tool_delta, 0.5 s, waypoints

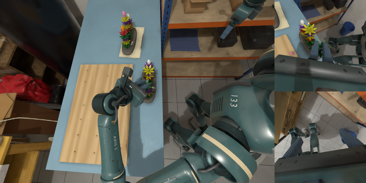R 404 481 472, 0 100 0, 74 0 68, 110. L -9 470 199, 53 64 55, 72 0 -69, 12. Base. Camera 681, -8 94 33, 100 9 0

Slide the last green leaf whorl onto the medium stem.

R500500500 L500501521500500500488 B500500500
